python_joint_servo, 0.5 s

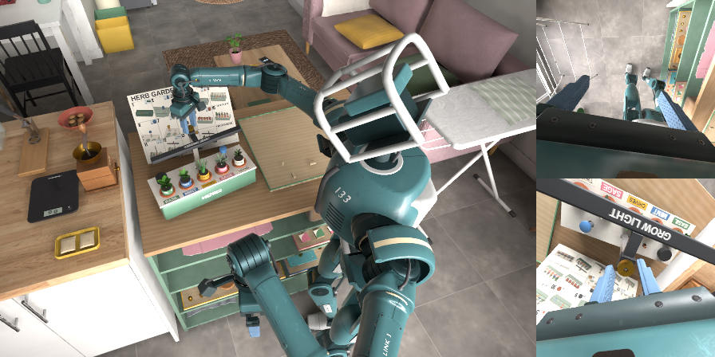R joints 93 56 -85 63 -93 96 -143, 542 -462 308, 3 -1 -100, 50 87 0, 36. L joints 113 64 -87 124 -68 103 -117, 339 250 397, 0 0 -100, 0 -100 0, 110. Torso joints 494. Base. Camera 319 583 1174, -3 -66 -75, -100 7 -2
right.servo_j([1.621, 0.983, -1.490, 1.106, -1.617, 1.668, -2.498])
right.gripper.move(0.036)
left.servo_j([1.965, 1.122, -1.520, 2.170, -1.193, 1.803, -2.045])
left.gripper.move(0.110)
torso.move(0.494)
base.move(0.000, 0.000, 0.000)

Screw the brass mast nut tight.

right.servo_j([1.621, 0.982, -1.490, 1.106, -1.620, 1.669, -2.538])
right.gripper.move(0.001)
